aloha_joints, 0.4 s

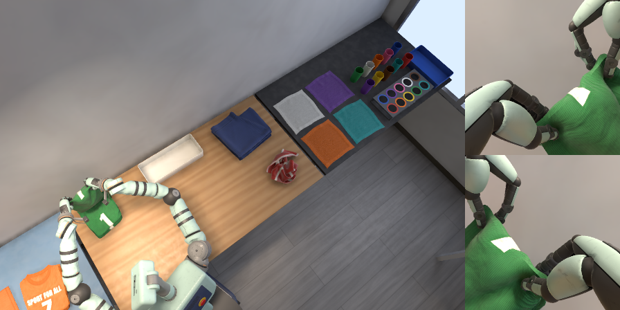R joints 107 51 -37 73 80 -78 50, 768 -138 1070, 41 22 -89, 87 21 45, 3, tips 21 29 105, 18 46 106, 5 43 103. L joints 121 32 -52 52 81 -64 45, 780 -28 1071, 37 -28 -88, -82 34 -46, 3, tips 12 -29 105, 18 -45 106, 4 -44 106. Torso joints 81. Base. Camera -29 -109 2662, 19 -35 -92, -80 -60 5
[2.111, 0.565, -0.912, 0.907, 1.419, -1.120, 0.777, 0.03, 0.012, -0.029, 0.105, 0.018, -0.045, 0.106, 0.004, -0.044, 0.106, 1.860, 0.887, -0.644, 1.272, 1.394, -1.361, 0.876, 0.03, 0.021, 0.029, 0.105, 0.018, 0.046, 0.106, 0.005, 0.043, 0.103, 0.081, 0.000, 0.000, 0.000]

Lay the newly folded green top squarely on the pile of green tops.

[2.088, 0.542, -0.909, 0.861, 1.381, -1.041, 0.724, 0.00, 0.018, -0.067, 0.084, 0.015, -0.020, 0.091, 0.004, -0.030, 0.098, 1.825, 0.875, -0.642, 1.261, 1.328, -1.283, 0.853, 0.00, 0.018, 0.066, 0.083, 0.015, 0.017, 0.090, 0.004, 0.036, 0.099, 0.081, 0.000, 0.000, 0.000]
